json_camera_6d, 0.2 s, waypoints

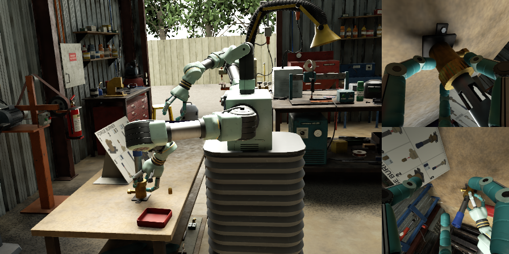R -109 -67 1791, -50 86 10, 51 39 -77, 81, tips 0 -49 147, 42 24 147, -42 24 147. L -207 257 1571, -44 75 49, -82 -11 -57, 52, tips 0 41 146, 22 -13 144, -31 -20 145. Base. Camera 653, -5 -97 -22
{"right": {"position": [-0.109, -0.067, 1.791], "rotation": [0.701, 0.326, 0.635, 0.513, 0.388, -0.766], "gripper": 0.081, "thumb": [0.000, -0.049, 0.147], "index": [0.042, 0.024, 0.147], "middle": [-0.042, 0.024, 0.147]}, "left": {"position": [-0.207, 0.257, 1.571], "rotation": [0.375, 0.649, -0.662, -0.817, -0.106, -0.567], "gripper": 0.052, "thumb": [0.000, 0.041, 0.146], "index": [0.022, -0.013, 0.144], "middle": [-0.031, -0.020, 0.145]}, "base": [0.000, 0.000, 0.000]}

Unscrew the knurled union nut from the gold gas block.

{"right": {"position": [-0.108, -0.067, 1.793], "rotation": [0.699, 0.325, 0.637, 0.516, 0.387, -0.764], "gripper": 0.082, "thumb": [0.000, -0.049, 0.147], "index": [0.041, 0.025, 0.147], "middle": [-0.041, 0.025, 0.147]}, "left": {"position": [-0.207, 0.255, 1.574], "rotation": [0.515, 0.616, -0.596, -0.700, -0.098, -0.707], "gripper": 0.052, "thumb": [0.000, 0.035, 0.145], "index": [0.027, -0.017, 0.146], "middle": [-0.033, -0.014, 0.145]}, "base": [0.000, -0.001, -0.001]}
